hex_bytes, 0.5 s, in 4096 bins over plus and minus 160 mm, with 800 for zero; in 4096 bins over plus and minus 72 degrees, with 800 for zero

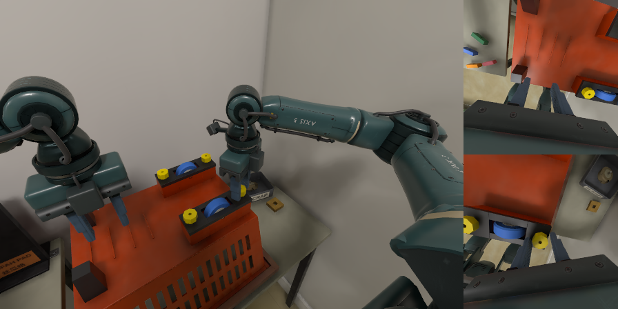R 21 347 357, -1 100 -1, 48 1 88, 37. L -213 297 219, 0 100 0, 82 0 57, 42. Base. Camera 663, 0 57 82, 100 0 0

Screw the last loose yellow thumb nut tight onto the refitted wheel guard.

8017FF8007FB7F67F8C878008008008008008009EF800800800
